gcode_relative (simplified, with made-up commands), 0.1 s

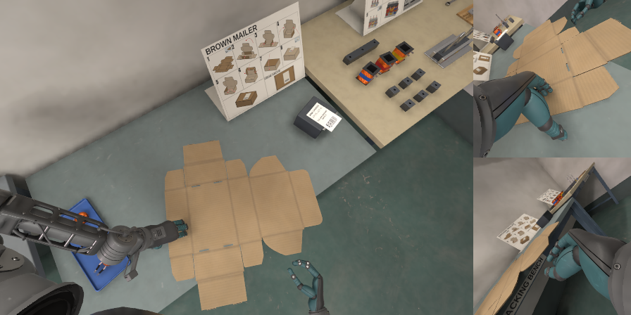R 239 -179 761, 24 96 -14, 97 -24 1, 13, tips 15 33 125, 21 61 125, 4 61 125, -12 61 121. L 137 240 803, -10 9 -99, -77 62 14, 89, tips 15 6 124, 21 -99 125, 4 -98 124, -13 -100 122. Base. Head 26 69. Camera 210 25 1638, 33 16 -93, 44 -90 0

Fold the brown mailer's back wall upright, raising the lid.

T1 G91 G1 X12.0 Y8.8 Z-0.1
T2 G91 G1 X0.0 Y0.0 Z0.0 A0.0 B0.0 C0.0 S91.7
T2 M100 (middle) -0.1 -1.1 1.0
